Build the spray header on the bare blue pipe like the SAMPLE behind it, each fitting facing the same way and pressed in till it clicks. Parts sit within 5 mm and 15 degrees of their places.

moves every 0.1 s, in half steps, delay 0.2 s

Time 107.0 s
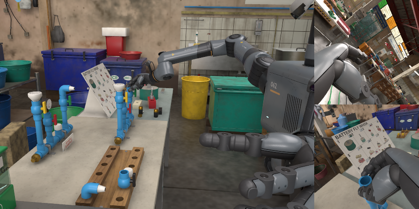C516 R466580592425564485475494597025t516526623i525566626m506568625r486543556e591522571 L519534311401493488488499599096t517513622i529394623m506393625r482393621e625601346

Rt501496500i501507500m500506500r500499502
R500502500t501490500i501510500m500509499r500499505 L501500498
Rt501485501i501513500m500512500r500499505
Rt500490501m500508500r500499505
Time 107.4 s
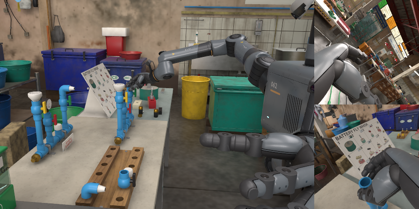C516 R466580592425564485475494597033t516523623i526571625m506573625r486543557e591522571 L519534311401493488489499599096t517513622i529394623m506393625r482393621e625601346

Rm500503500r500499505
Rr500499505
Rt500501500r500499504
hold
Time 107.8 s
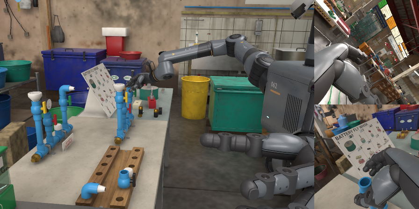C516 R466580592425564485475494597055t517511624i527581625m506582625r487541564e591522571 L519534311401493488489499599096t517513622i529394623m506393625r482393621e625601346

hold
hold
R503496500
R517484502
R534470501
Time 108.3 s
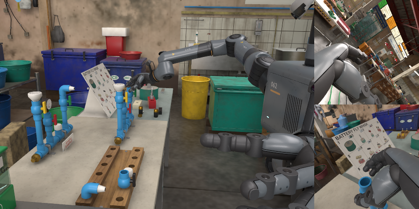C516 R466580592425564485475494597054t517512624i527582625m506582625r487540567e591522571 L519534311401493488488499599096t517513622i529394623m506393625r482393621e625601346

R546464482e561514506
R547462456500502500500
R535474424498502499500
R522486402500502497500
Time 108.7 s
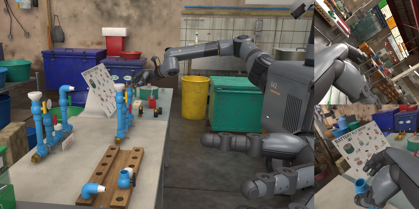C516 R475573588424564486476494597054t517512624i527582625m506582625r487540567e603524572 L519534311401493488488499599096t517513622i529394623m506393625r482393621e625601346

R513494391500502497500
R511498390500504497500
R510502392
R507502392497502497500
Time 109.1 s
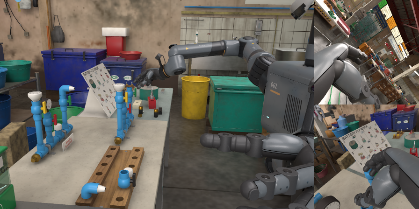C516 R479571566425565487478494597054t517512624i527582625m506582625r487540567e603523572 L519534311401493488488499599096t517513622i529394623m506393625r482393621e625601346

R503506391497502497500
R501510389500504497500
R500512391500504497500
R496514393e410472472
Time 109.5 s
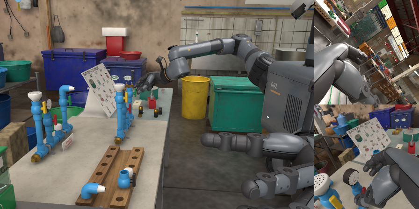C516 R480572542426566488480495598054t517512624i527582625m506582625r487540567e592520571 L519534311401493488488499599096t517513622i529394623m506393625r482393621e625601346

R493516393498502499500e403470462
R492516394498502499500e399474451
R492526394498502496500
R489526394498502496500
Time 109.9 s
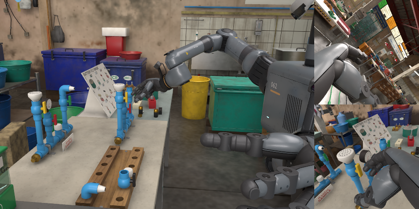C516 R479575519427567489482496598054t517512624i527582625m506582625r487540567e571514563 L519534311401493488488499599096t517513622i529394623m506393625r482393621e625601346

R486526395
R486528397498502499500
R485528396498504499500
R485530396e427512407
